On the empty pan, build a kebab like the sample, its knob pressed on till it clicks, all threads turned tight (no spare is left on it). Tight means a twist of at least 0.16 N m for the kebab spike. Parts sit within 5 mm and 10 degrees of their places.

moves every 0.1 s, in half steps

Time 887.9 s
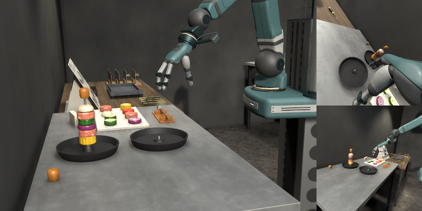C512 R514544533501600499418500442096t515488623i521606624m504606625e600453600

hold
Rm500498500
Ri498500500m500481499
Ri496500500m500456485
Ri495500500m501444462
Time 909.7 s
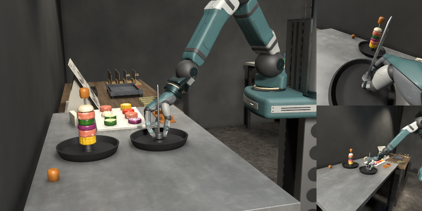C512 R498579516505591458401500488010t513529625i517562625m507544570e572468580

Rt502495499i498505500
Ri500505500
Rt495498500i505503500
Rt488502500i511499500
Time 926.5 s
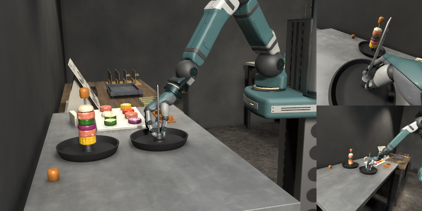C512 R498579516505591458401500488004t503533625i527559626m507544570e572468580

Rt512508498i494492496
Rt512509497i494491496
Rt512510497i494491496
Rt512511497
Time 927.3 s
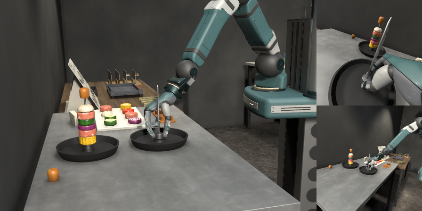C512 R498579516505591458401500488012t514527625i516564625m507544570e572468580

Rt499497500i502504500
Rt493499500i508501500
Rt487504500i513497500
Rt485507500i513493500
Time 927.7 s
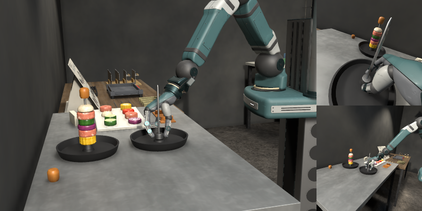C512 R498579516505591458401500488016t508525625i523567625m507544570e572468580

Rt491508500i508492500
Rt500510500i501491499
Rt508512499i495489497
Rt510512499i493488497
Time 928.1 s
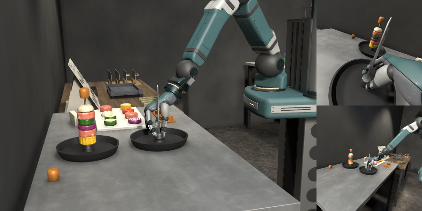C512 R498579516505591458401500488003t501533625i530558625m507544570e572468580

Rt510508499i494491497
Rt510507499i494492497
Rt511507499
Rt512508498i494492496
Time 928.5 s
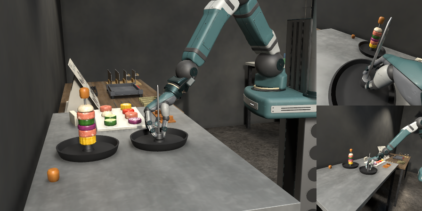C512 R498579516505591458401500488005t503532625i526559626m507544570e572468580

Rt512509498i494492496
Rt513509497i494491496
Rt512510497i494490496
Rt512511497
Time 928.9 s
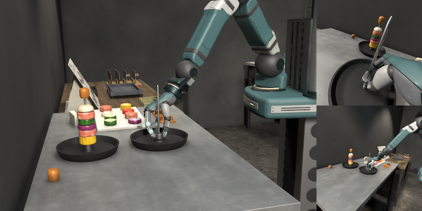C512 R498579516505591458401500488009t509529625i519562625m507544570e572468580

hold
Rt504498500i498503500
Rt503496499i499506500
Rt501496499
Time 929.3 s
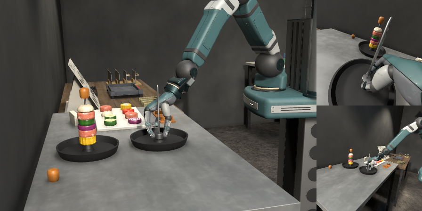C512 R498579516505591458401500488013t514526625i516565625m507544570e572468580

Rt495498500i505503500
Rt489501500i511498500
Rt485506500i514494500
Rt489508500i511492500
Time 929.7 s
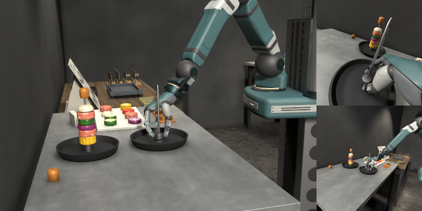C512 R498579516505591458401500488014t505526625i526565625m507544570e572468580

Rt496509500i504492499
Rt505511500i497490498
Rt509512499i493488497
Rt511508500i494491498
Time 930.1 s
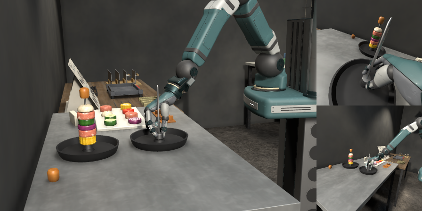C512 R498579516505591458401500488003t501534625i529558625m507544570e572468580

hold
Rt511507499i495492497
Rt511508498i494492496
Rt512508497i494492496
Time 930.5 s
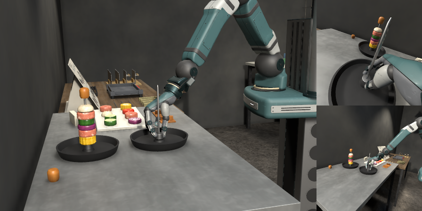C512 R498579516505591458401500488005t504532625i526560626m507544570e572468580

Rt512509497i493491496
Rt512510497i494491496
Rt511511497i495490497
Rt510512497i497489497
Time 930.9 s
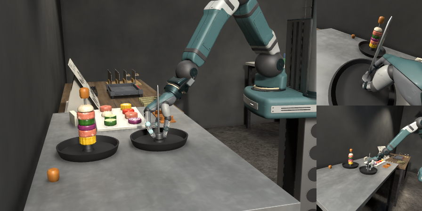C512 R498579516505591458401500488009t511529625i518562625m507544570e572468580

Rt504499500i497502500
Rt503496500i498504500
Rt502495500i500505500
R500500500t498497500i503504500
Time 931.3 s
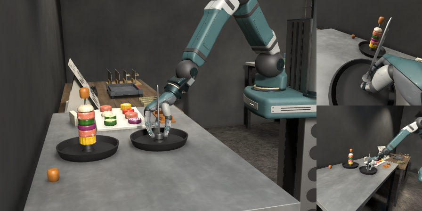C512 R498579516505591458401500488015t515525625i515566625m507544570e572468580

Rt491500500i509501500
Rt486505500i513496500
Rt486508500i513493500
Rt493509499i507492499
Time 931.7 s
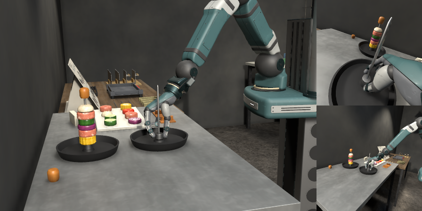C512 R498579516505591458401500488012t502527625i528564626m507544570e572468580

Rt501510499i499490498
Rt508512499i494488497
Rt510511499i494489497
Rt511507500i495492498
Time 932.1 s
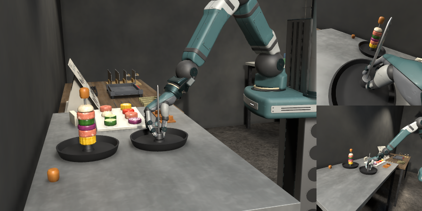C512 R498579516505591458401500488002t501534625i529558625m507544570e572468580

Rt511507499i494492497
Rt512507499
Rt512508498i494492496
Rt513509498i494492496
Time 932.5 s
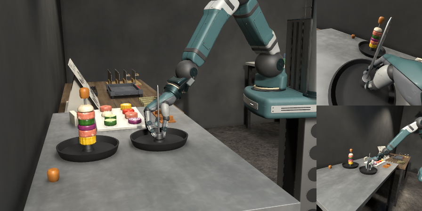C512 R498579516505591458401500488006t504531625i525560626m507544570e572468580

Rt513510497i494491496
Rt512511497i494490497
Rt511511497
Rt510512497i498490497
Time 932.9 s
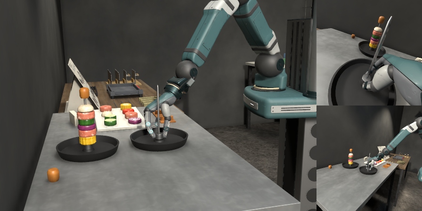C512 R498579516505591458401500488009t511529625i517562626m507544570e572468580

Rt505498500i498503500
Rt503495500i499506500
Rt501496500i501505500
Rt494498500i506502500
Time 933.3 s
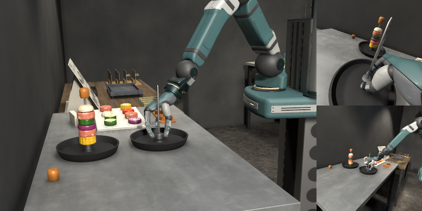C512 R498579515505591458401500488016t515525625i516567626m507544570e572468580

Rt488503500i512498500
Rt485506500i514494500
Rt490508499i510493499
Rt498509499i502491499
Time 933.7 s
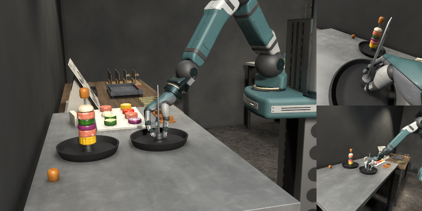C512 R498579515505591458401500488010t500529625i531562625m507544570e572468580

Rt506512499i495489498
Rt509512499i493488497
Rt510508500i494491498
Rt511507499i495492497
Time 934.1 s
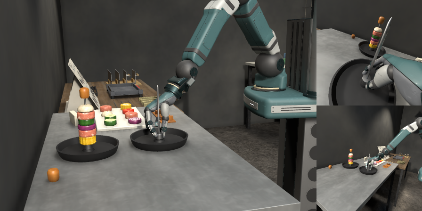C512 R498579516505591458401500488003t501533625i528558626m507544570e572468580

Ri494492497
Rt511508498i494492496
Rt512509498i494492496
Rt512510497i494491496
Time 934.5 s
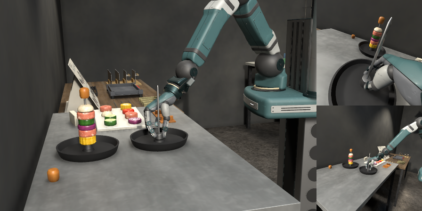C512 R498579515505591458401500488007t505530625i523561626m507544570e572468580

Rt512511497i495491496
Rt511512496i496490496
hold
Rt504499500i497502500
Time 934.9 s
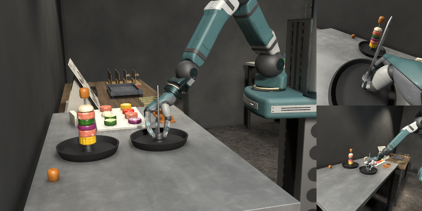C512 R498579516505591458401500488010t513529625i517562625m507544570e572468580

Rt502496500i498505500
Rt501496500i499506500
Rt497497500i504503500
Rt490501500i510500500
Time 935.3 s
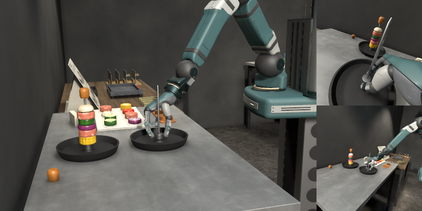C512 R498579516505591458401500488016t514525625i516568625m507544570e572468580

Rt486505500i514495500
Rt487507500i512493500
Rt495509500i506492500
Rt503511499i498490498
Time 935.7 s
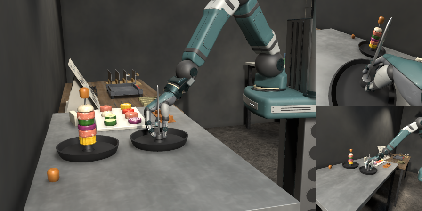C512 R498579516505591458401500488008t499530625i531561625m507544570e572468580

Rt509513499i493488497
Rt511509499
hold
Rt511507499i495492497
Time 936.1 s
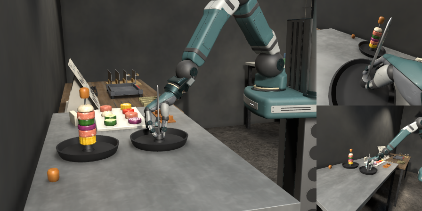C512 R498579516505591458401500488003t502533625i528559626m507544570e572468580

Rt511508499i494492497
Rt512508498i494492496
Rt513509497i494491496
Rt513510497i494491496
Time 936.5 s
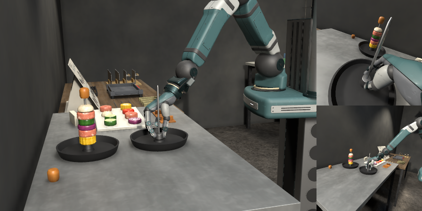C512 R498579516505591458401500488007t506530625i523561625m507544570e572468580

Rt512511497
Rt511512497i496490497
Rt506500500i497501500
Rt504497500i498504500
